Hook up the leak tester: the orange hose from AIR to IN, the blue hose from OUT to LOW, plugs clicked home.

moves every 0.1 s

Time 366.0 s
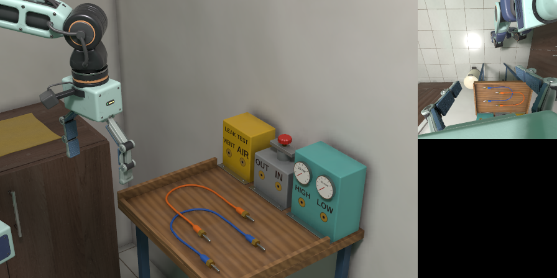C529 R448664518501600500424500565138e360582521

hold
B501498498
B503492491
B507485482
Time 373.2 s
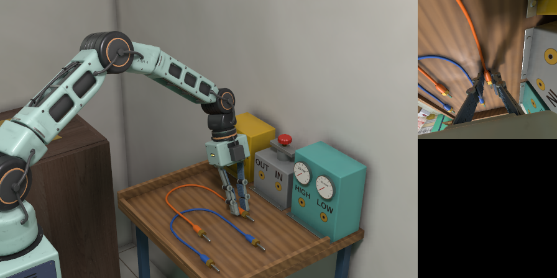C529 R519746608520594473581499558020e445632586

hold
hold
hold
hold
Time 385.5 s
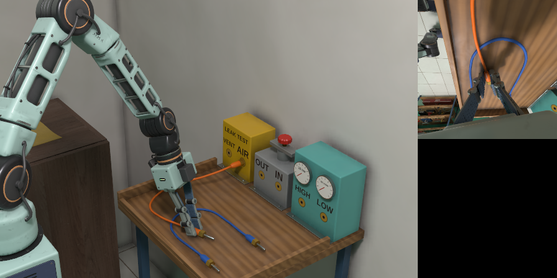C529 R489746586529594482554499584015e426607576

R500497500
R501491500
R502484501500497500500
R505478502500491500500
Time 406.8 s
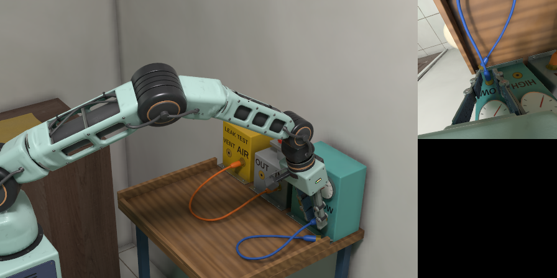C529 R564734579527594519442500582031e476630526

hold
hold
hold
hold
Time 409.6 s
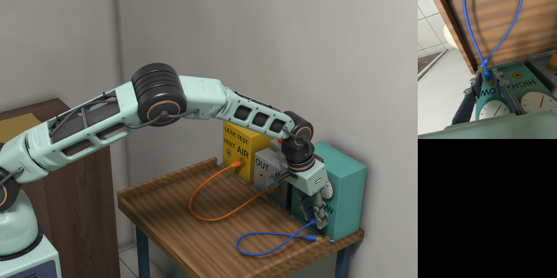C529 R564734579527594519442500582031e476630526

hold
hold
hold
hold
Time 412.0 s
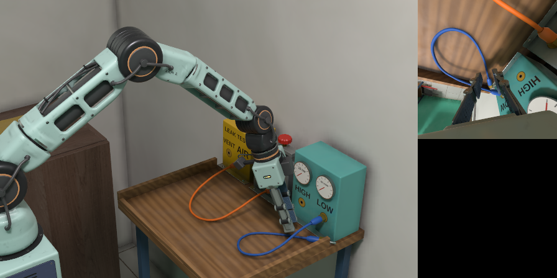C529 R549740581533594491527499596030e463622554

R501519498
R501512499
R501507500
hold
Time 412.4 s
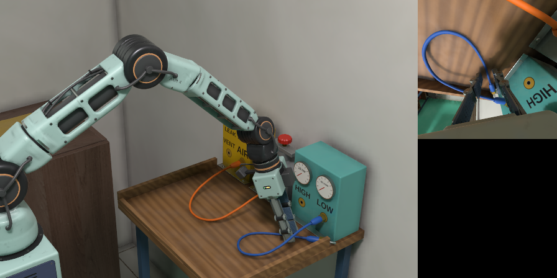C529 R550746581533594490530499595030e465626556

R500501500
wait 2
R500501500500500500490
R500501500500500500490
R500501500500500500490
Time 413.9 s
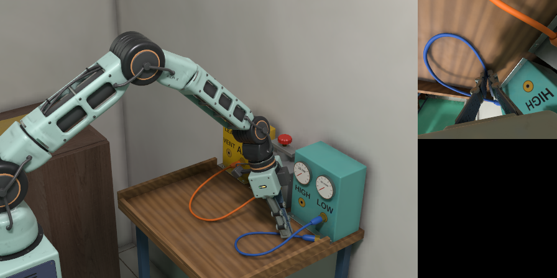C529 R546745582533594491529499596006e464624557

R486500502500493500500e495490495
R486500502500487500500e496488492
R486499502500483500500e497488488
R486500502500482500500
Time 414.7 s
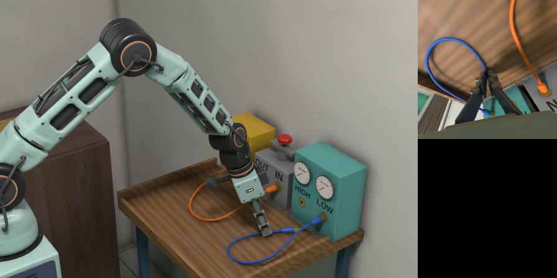C529 R534745584534594506484500599006e461615547

R485501502500484500500
R489500501500488500500
R492500500500492501524
hold
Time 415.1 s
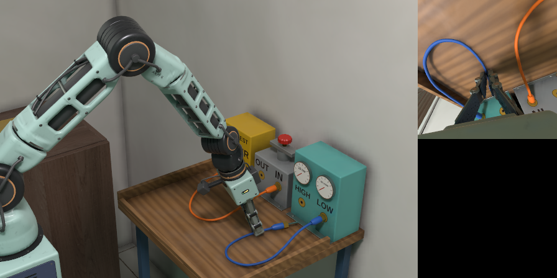C529 R529745584533594512465500594011e461612542

hold
R500501501500500500500
hold
R500500500
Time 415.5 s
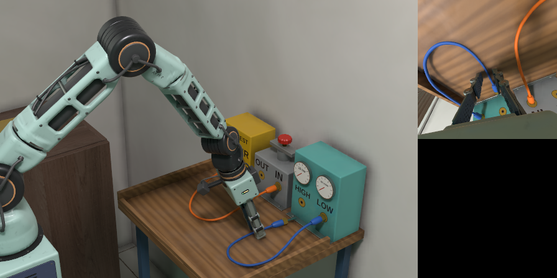C529 R529746584532594512465500594030e461613542

hold
hold
hold
hold
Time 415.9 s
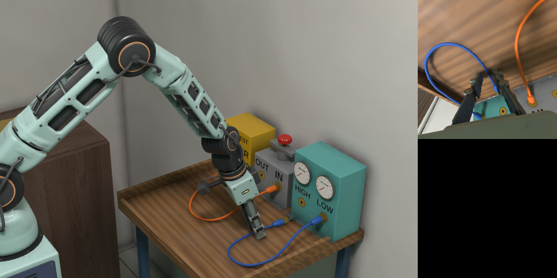C529 R529745584532594512465500594030e461613542

hold
hold
hold
hold
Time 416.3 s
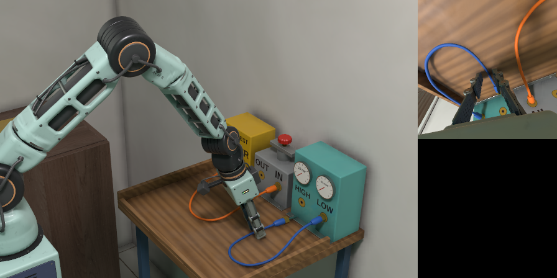C529 R529745584532594512465500594030e461613542

hold
hold
hold
hold
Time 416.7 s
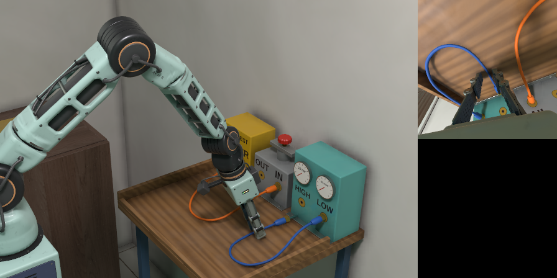C529 R529745584532594512465500594030e461613542

hold
hold
hold
hold
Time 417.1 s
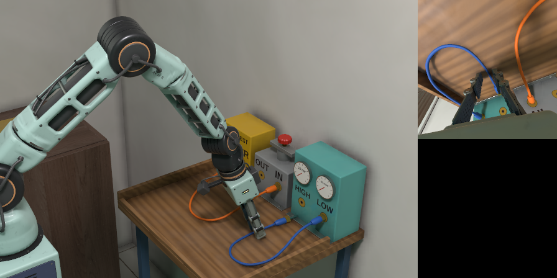C529 R529745584532594512465500594030e461613542

hold
hold
hold
hold
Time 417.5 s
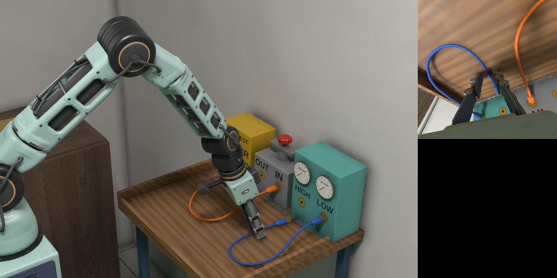C529 R529745584532594512465500594030e461613542

hold
hold
hold
hold
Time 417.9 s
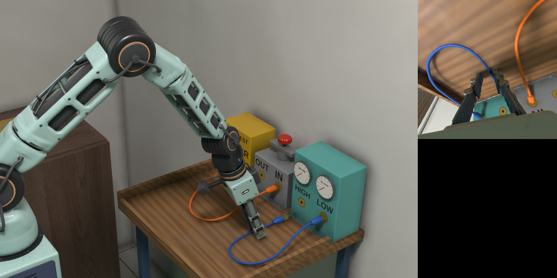C529 R529745584532594512465500594030e461613542

hold
R504499504500496500500
R509499509500492500500
R515500513500488500500
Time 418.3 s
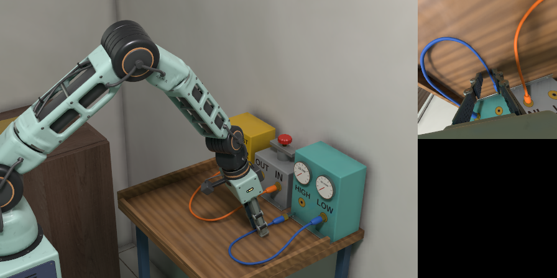C529 R531745587531594515457500590030e463614540

R519499516500486500500
R520499515500488500500
R520500514501492500500
R517501512501496499500
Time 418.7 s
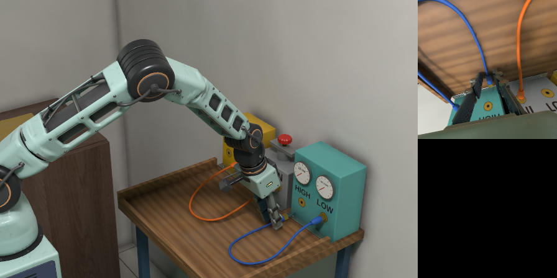C529 R539745593528594519444500583030e470622534

R513501509
R507501506
R502503501500500500500
hold
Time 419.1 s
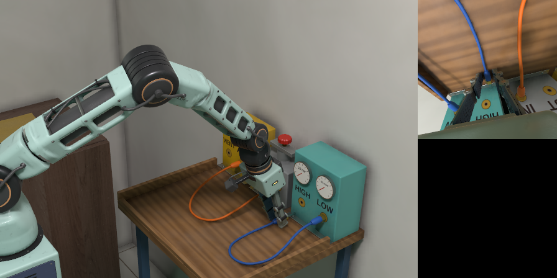C529 R543746595529594520443500582030e472625535

hold
R500502499500500500490
R500502499500500500490
R500502499500500500490
R500501500500500500477
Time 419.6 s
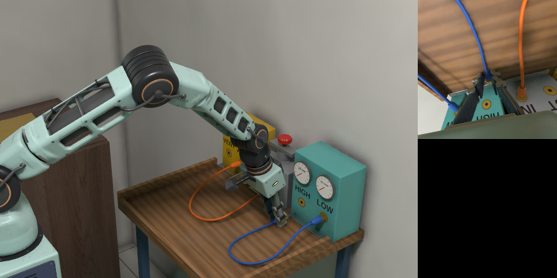C529 R543746595529594520443500582020e472625535

hold
hold
hold
hold
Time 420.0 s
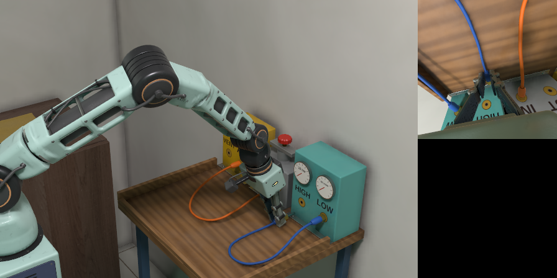C529 R543746595529594520443500582015e472625535

R497495499
R491484497
R482472499
R472465504
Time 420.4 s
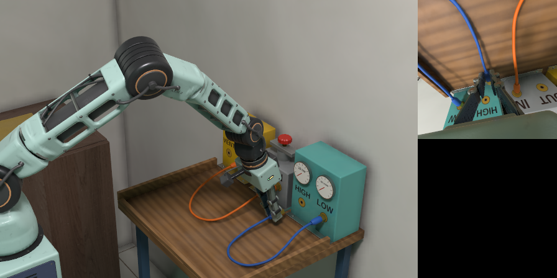C529 R539739594529593520443500582015e468618534

R464467513e475469502
R460474522e475475509
R462486531e479484518
R467496539
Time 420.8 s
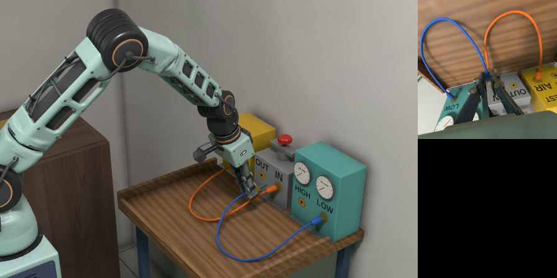C529 R522728603529593520443500582015e457607538

R477505539
R490512534
R501514525
R506512516
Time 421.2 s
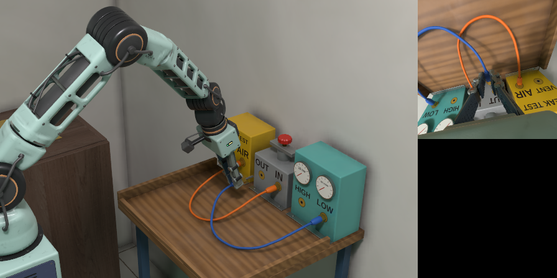C529 R517732618529594520443500582015e456611549

R506508509
R505505504
hold
R501500501
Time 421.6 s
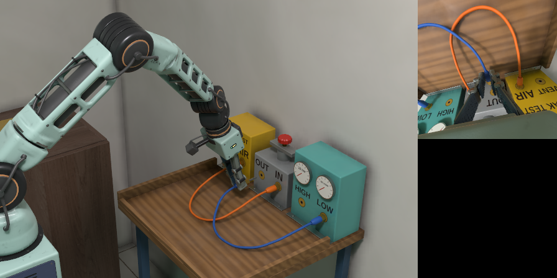C529 R519735621529594520443500582015e458614551

hold
hold
hold
R503499503499499501500
R506498506498499503500
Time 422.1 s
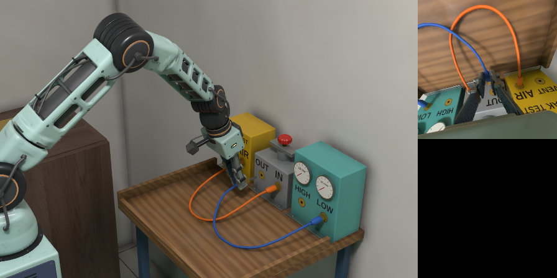C529 R519734621528594520442500582015e459615551

R507499505
R507500504
R506500504
R506500504
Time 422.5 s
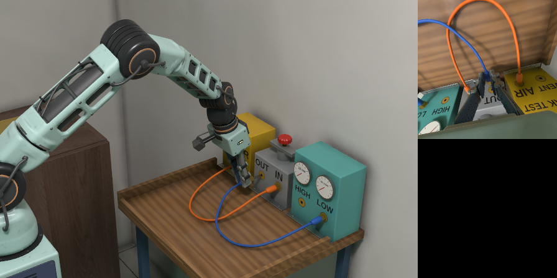C529 R522734623526595519442500582015e462618552

R506500504
R505500504
hold
hold
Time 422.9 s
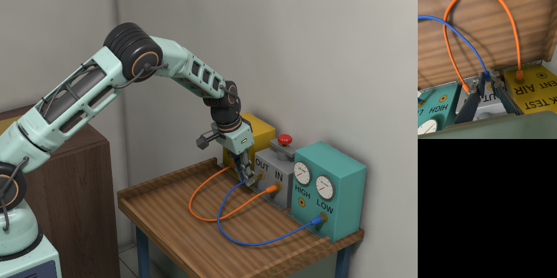C529 R524734625526595519443500582015e462620552

hold
R505500503
R509500507
R512499509
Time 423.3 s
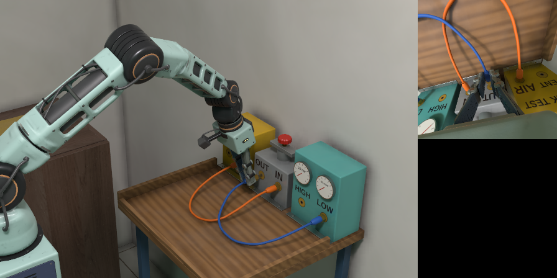C529 R525734625526595518442500582014e463621553

R515499511
R517499512
R520498514
R522498516
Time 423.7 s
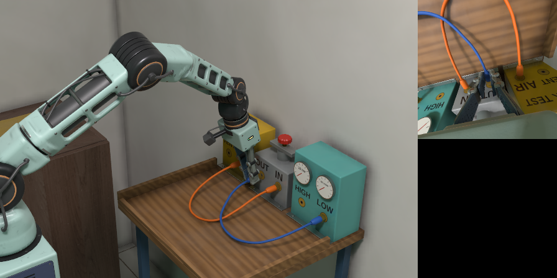C529 R528734628523596516443500582014e466626555

R519498514
hold
hold
hold
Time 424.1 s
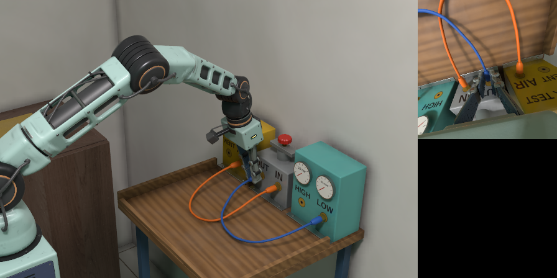C529 R529734628522596516443500582014e466627556

R511498508
R507499505
R504499502
R501499500
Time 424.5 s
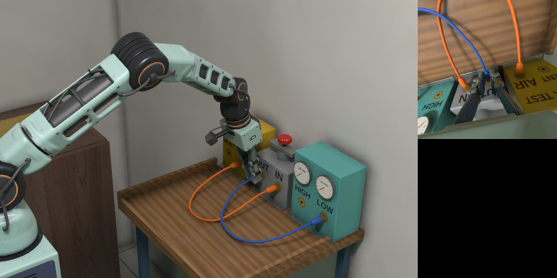C529 R529734628524595518443499582014e465625555

R499499499
R498499498
hold
hold
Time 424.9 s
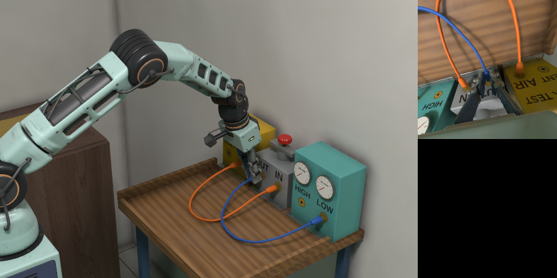C529 R529734628526595519442499582014e465623554

R499499499499500500515
R500499500
hold
hold
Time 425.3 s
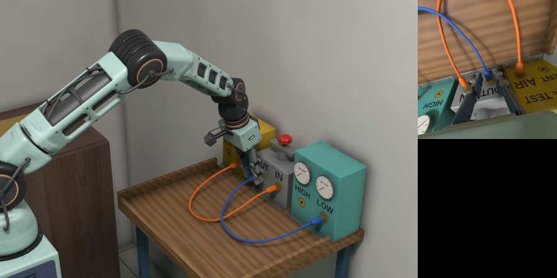C529 R529734628526595518442500582030e465624555

hold
hold
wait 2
R498489498e499494493
R494477496500500500540
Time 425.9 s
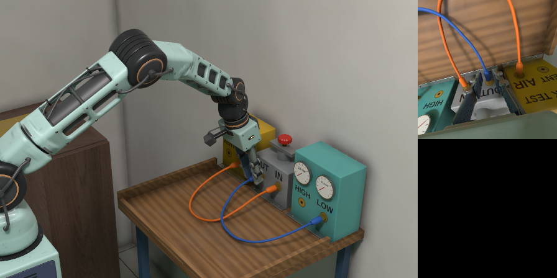C529 R528732628526595518442500582030e464623554

R489467492500500500540
R483462488500500500540
R478461485500500500537
R475464482
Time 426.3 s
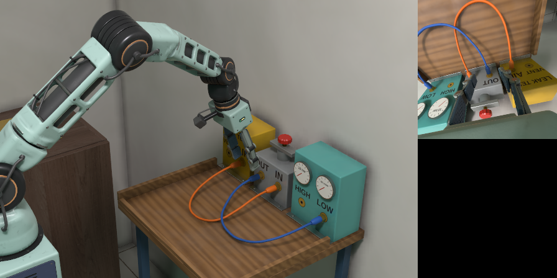C529 R521716623526595519442500582070e457610547

R473468480
R472471480
R474476482
R479482485
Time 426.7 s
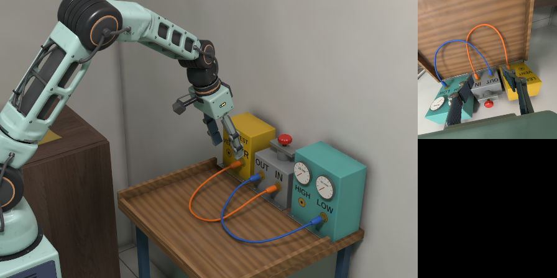C529 R509704614527594519442500582080e444597539

R485488489
R490492492
R493495496
R497497498
